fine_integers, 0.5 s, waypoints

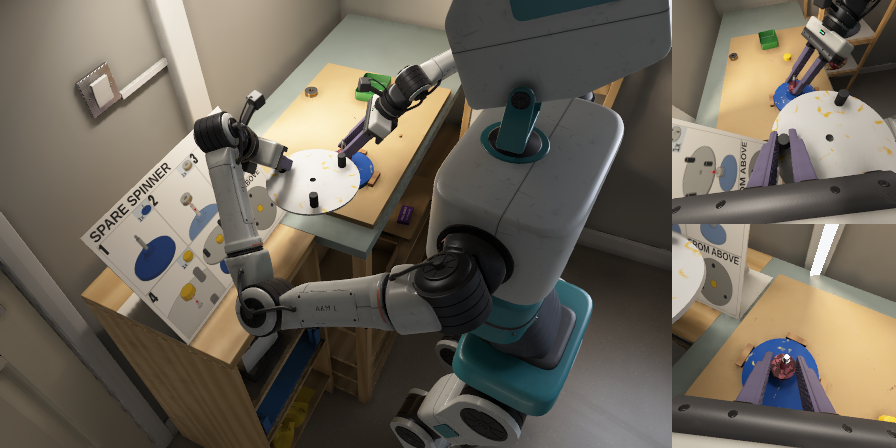R 507 -169 938, 56 27 -78, 44 -90 0, 38. L 525 37 1050, 8 -63 -77, -99 -13 0, 17. Base. Camera -69 655 1783, 40 -54 -74, -83 -55 -5
50744,-16913,93810,-27628,-6329,-9657,3833,52536,3688,104983,19480,-17147,7062,1743,0,0,0

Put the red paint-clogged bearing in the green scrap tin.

50719,-16918,96054,-27636,-6326,-9634,2444,52481,3721,105136,19462,-17058,6970,709,-3,0,-2
